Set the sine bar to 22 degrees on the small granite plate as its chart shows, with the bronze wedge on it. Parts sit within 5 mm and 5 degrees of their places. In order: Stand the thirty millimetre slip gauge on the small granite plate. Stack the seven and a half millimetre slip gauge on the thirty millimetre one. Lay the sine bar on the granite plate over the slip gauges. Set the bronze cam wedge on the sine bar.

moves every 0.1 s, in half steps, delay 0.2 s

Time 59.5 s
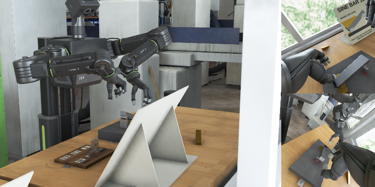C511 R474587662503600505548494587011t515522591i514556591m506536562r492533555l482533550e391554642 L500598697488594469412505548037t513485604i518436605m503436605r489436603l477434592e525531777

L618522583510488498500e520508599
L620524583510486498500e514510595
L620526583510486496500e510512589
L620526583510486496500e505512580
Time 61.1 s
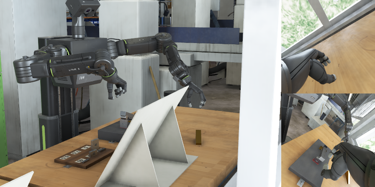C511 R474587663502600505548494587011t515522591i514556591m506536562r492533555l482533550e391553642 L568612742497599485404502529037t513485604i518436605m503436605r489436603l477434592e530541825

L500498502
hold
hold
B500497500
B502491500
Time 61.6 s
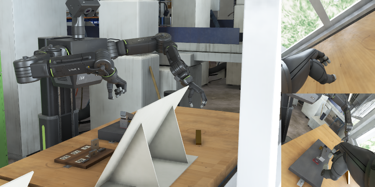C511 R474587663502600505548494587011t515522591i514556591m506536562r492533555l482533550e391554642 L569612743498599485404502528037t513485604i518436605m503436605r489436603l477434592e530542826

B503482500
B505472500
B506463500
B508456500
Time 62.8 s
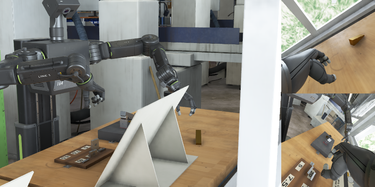C511 R454587619502600505548495587011t515522591i514556591m506536562r492533555l482533550e371554598 L548612700498599485404502528037t513485604i518436605m503436605r489436603l477434592e510542782

B511431500
B511434500
B510439500
B510445500
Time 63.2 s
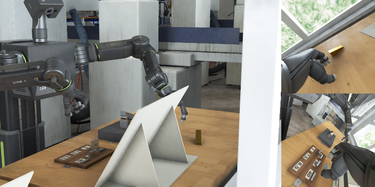C511 R441587592502600505548494587011t515522591i514556591m506536562r492533555l482533550e358554572 L536612673498599485404502528037t513485604i518436605m503436605r489436603l477434592e497542755

B509451500
B507458500
B505466500
L498498504500500500500 B504475500
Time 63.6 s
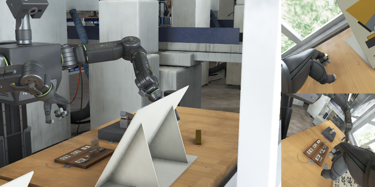C511 R431587570503600505548494587011t515522591i514556591m506536562r492533555l482533550e348554550 L526612651498599485404502529037t513485604i518436605m503436605r489436603l477434592e487542734

B503483500
hold
L502500504
hold
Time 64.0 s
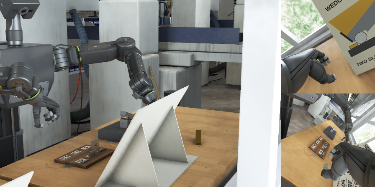C511 R426587560503600505548494587011t515522591i514556591m506536562r492533555l482533550e343554540 L521612641498599485404502528037t513485604i518436605m503436605r489436603l477434592e482542724

hold
hold
hold
L500482500t500501500i500499500m500499500r500498499l500499500
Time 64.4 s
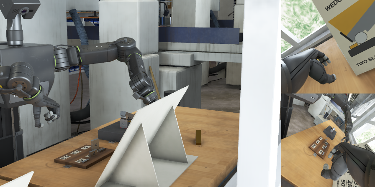C511 R426587561502600505548495587011t515522591i514556591m506536562r492533555l482533550e343554540 L521612641498599485404502528037t513485604i518436605m503436605r489436603l477434592e482541723

L508468506502498500500
L531452517504496500500
L557448526506492498500t500501500
L584458538510490498500
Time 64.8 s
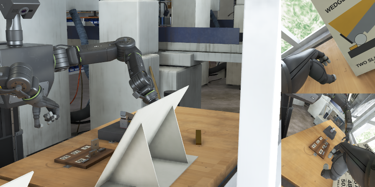C511 R426587560502600505548494587011t515522591i514556591m506536562r492533555l482533550e343554540 L521611641498599485404502528038t512486604i518435605m503435605r489435602l477433592e482541723

L604472547512486499500e503488482
L616490553512486499500e507498472
L622502555512486499500e510504462
L618514553512486499500
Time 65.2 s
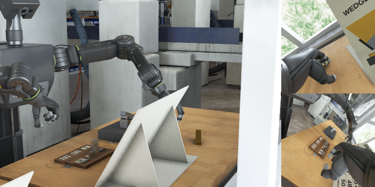C511 R426587560503600505548494587011t515522591i514556591m506536562r492533555l482533550e343554540 L532604646499599490403501524039t512486604i518435605m503435605r489434602l477433592e482538723

L610524549512486499500
L588538540510488496500
L565548531508490496500
L539550520
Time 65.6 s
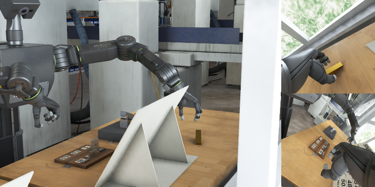C511 R426587560502600505548494587011t515522591i514556591m506536562r492533555l482533550e343554540 L551605654499600496401499516039t512486604i518435605m503435605r489434602l477433592e483540717

L518544511
L506530506502498498500
hold
hold
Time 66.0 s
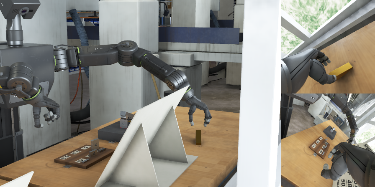C511 R426587560502600505548494587011t515522591i514556591m506536562r492533555l482533550e343554540 L560613658499600499401499512039t512486604i518435605m503435605r489434602l477433592e485545712

hold
hold
hold
hold
L496500500
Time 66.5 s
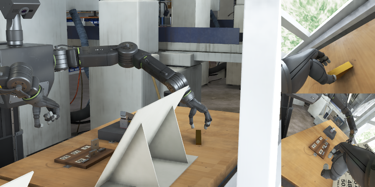C511 R426587560502600505548494587011t515522591i514556591m506536562r492533555l482533550e343554540 L560615658500600500401500512039t512486604i518435605m503435605r489434602l477433592e485546711

L496500498
hold
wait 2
L496510500t500497500i500503500m500503500r500503500l500502500
L494524500t500495500i500505500m500505500r500505500l500505500
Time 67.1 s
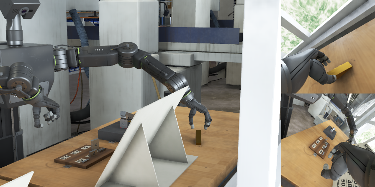C511 R426587560502600505548494587011t515522591i514556591m506536562r492533555l482533550e343554540 L560615658500600500401500512039t512486604i518435605m503435605r489434602l477433592e485546711

L494540500i500505500
L494550500t500496500i500505500m500505500r500504500l500505500
L496546500t500496500i500505500m500505500r500504500l500505500
L496538502i500505500m500505500r500504500l500505500
